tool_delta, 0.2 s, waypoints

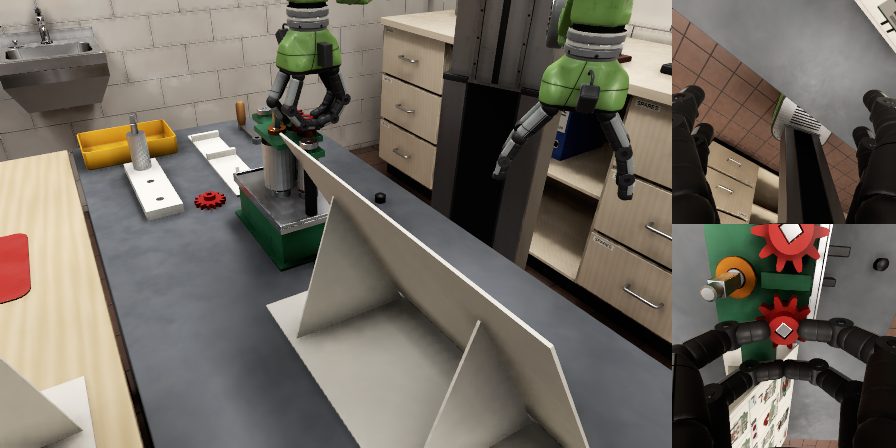R -41 284 760, 0 100 0, 83 0 56, 18, tips 18 -17 130, 18 18 130, -18 5 129, -18 -6 129. L 289 285 588, 0 100 0, -93 0 38, 126, tips 18 74 147, 18 -74 147, -18 -74 147, -18 74 147. Base. Camera 1345, 0 52 85, 100 1 0

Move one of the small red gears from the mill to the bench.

R501499474500500500485t500511493i500482490m500484490r500516490 L500501500500500501500 B500499500
